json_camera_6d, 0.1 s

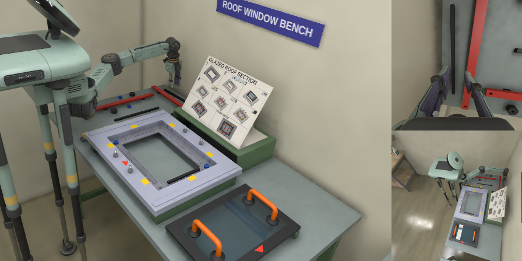R -127 -279 2029, 0 80 60, -73 41 -55, 32. Base. Camera 953, 8 -84 -53
{"arm": {"position": [-0.127, -0.279, 2.029], "rotation": [0.685, 0.434, -0.585, -0.729, 0.412, -0.547], "gripper": 0.032}, "base": [0.000, 0.000, 0.000]}

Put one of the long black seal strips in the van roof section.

{"arm": {"position": [-0.124, -0.272, 2.048], "rotation": [0.685, 0.438, -0.582, -0.729, 0.420, -0.541], "gripper": 0.032}, "base": [0.000, 0.000, 0.000]}
